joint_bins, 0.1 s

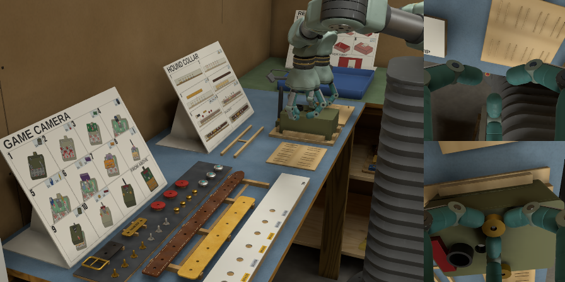R joints 83 27 -93 115 -132 105 98, 421 -79 87, 0 0 -100, -74 68 0, 25, tips 0 -21 131, 17 10 132, -18 9 132. L joints 117 44 -127 121 -103 77 -3, 420 226 152, -1 -1 -100, 64 -77 0, 29, tips 0 23 133, 20 -11 133, -19 -11 133. Torso joints 416. Base. Camera 173 1632 663, 32 -87 -38, -94 -34 0

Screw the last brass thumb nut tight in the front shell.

133 127 122 128 134 120 91 43 128 128 128 128 128 128 128 128 128 128 128 128 128 128 128 128 53 128 128 128 128 128 128 128 128 128 128 128 128 128
